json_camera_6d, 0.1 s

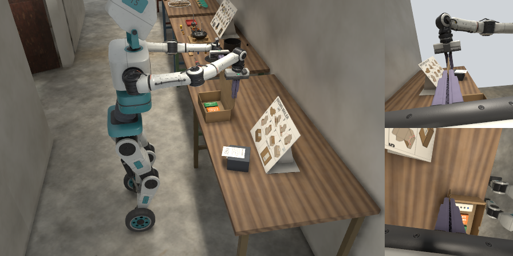R 242 -186 1965, -3 81 59, -99 7 -15, 2. L 203 -395 2103, 18 59 -79, -98 8 -16, 2. Base. Camera 2039, -1 -80 -60
{"right": {"position": [0.242, -0.186, 1.965], "rotation": [0.157, 0.588, -0.793, -0.987, 0.066, -0.147], "gripper": 0.002}, "left": {"position": [0.203, -0.395, 2.103], "rotation": [0.035, -0.806, -0.591, -0.984, 0.077, -0.163], "gripper": 0.002}, "base": [0.000, 0.000, 0.000]}

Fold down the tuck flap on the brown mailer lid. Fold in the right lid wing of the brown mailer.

{"right": {"position": [0.239, -0.187, 1.964], "rotation": [0.091, 0.592, -0.801, -0.995, 0.030, -0.092], "gripper": 0.001}, "left": {"position": [0.191, -0.392, 2.102], "rotation": [-0.170, -0.772, -0.612, -0.969, 0.243, -0.038], "gripper": 0.000}, "base": [0.000, 0.000, 0.000]}
